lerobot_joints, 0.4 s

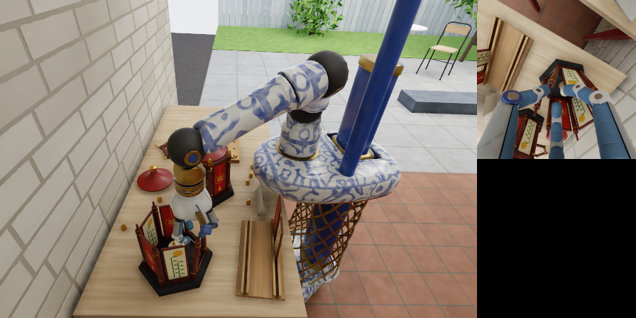R joints -75 50 -54 84 41 68 28, 455 353 227, 1 -2 -100, 98 -21 2, 26, tips 0 -21 147, 19 11 147, -18 11 146. Torso joints 593. Base. Camera 439 778 765, -16 -79 -60, -98 17 4
{"j1.pos": -75.2, "j2.pos": 49.8, "j3.pos": -54.2, "j4.pos": 83.7, "j5.pos": 40.5, "j6.pos": 67.6, "j7.pos": 27.7, "grip.pos": 19, "thumb_x.pos": 0.0, "thumb_y.pos": -20.9, "thumb_z.pos": 146.6, "index_x.pos": 18.6, "index_y.pos": 10.6, "index_z.pos": 146.5, "middle_x.pos": -18.4, "middle_y.pos": 10.9, "middle_z.pos": 146.2, "t1.pos": 592.9, "forward.pos": 0.0, "left.pos": 0.0, "turn_left.pos": 0.0}

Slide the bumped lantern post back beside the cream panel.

{"j1.pos": -76.1, "j2.pos": 48.6, "j3.pos": -53.7, "j4.pos": 86.5, "j5.pos": 40.3, "j6.pos": 66.1, "j7.pos": 25.6, "grip.pos": 19, "thumb_x.pos": 0.0, "thumb_y.pos": -21.4, "thumb_z.pos": 146.4, "index_x.pos": 18.7, "index_y.pos": 10.7, "index_z.pos": 146.6, "middle_x.pos": -19.1, "middle_y.pos": 11.1, "middle_z.pos": 146.6, "t1.pos": 592.8, "forward.pos": 0.0, "left.pos": 0.0, "turn_left.pos": 0.0}
